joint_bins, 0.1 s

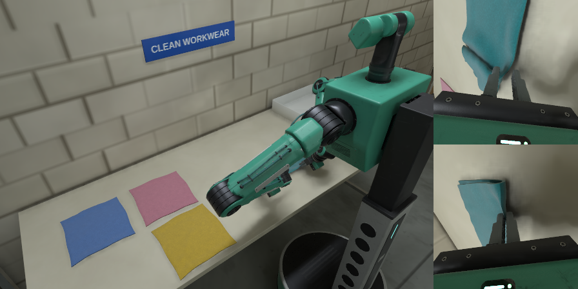R joints 70 6 -139 122 -164 93 53, 337 -45 24, 60 1 -80, -80 1 -60, 4. L joints 20 67 -88 135 -16 -69 5, 327 276 44, 61 0 -79, -79 -1 -61, 22. Torso joints 756. Base. Camera -400 973 1025, 69 -44 -58, -57 -82 -5

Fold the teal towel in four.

128 128 128 128 128 128 128 10 128 129 128 129 128 128 128 52 128 128 128 128
